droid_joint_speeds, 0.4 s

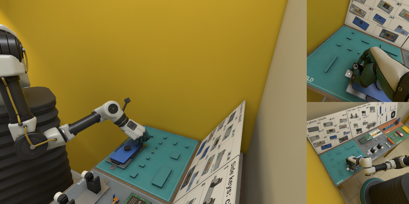R joints -4 14 107 -15 -72 80, 435 -364 32, 33 16 -93, 40 -92 -1, 7, tips 18 31 107, 18 62 108, 7 44 68, -10 41 60, -21 41 54. Torso joints 428. Base. Camera 23 -946 521, 60 71 -37, 77 -64 1

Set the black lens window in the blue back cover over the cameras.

[-0.17, 0.11, 0.09, 0.05, 0.05, 0.12, 1.00, -0.002, 0.000, 0.000, 0.000, -0.003, 0.000, 0.000, 0.000, 0.001, 0.000, 0.000, 0.000, -0.001, 0.000, 0.001, 0.000, 0.000, 0.000, 0.000]
